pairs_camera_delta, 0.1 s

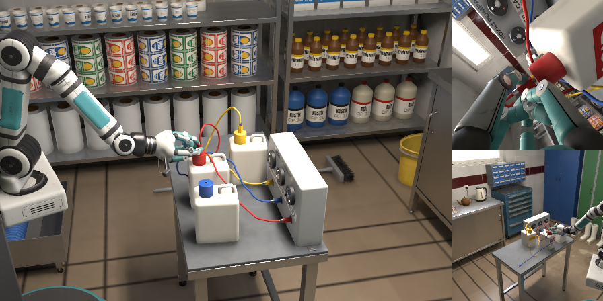R -97 -10 1744, 91 5 42, -35 -45 82, 11, tips 0 -15 148, -15 4 116, 3 11 149, -9 11 147, 21 8 90. Base. Camera 1071, -1 -87 -49

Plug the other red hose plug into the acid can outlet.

position x=-1 y=+7 z=+5 rotation rx=-0.2 ry=-0.3 rz=+0.4 grip=-11 thumb thumb_x=+0 thumb_y=+20 thumb_z=-12 index index_x=-2 index_y=+3 index_z=-4 middle middle_x=-3 middle_y=-14 middle_z=-7 ring ring_x=+10 ring_y=-13 ring_z=-9 little little_x=-1 little_y=-1 little_z=+3 | base forward=+0 left=+0 turn_left=+0.0
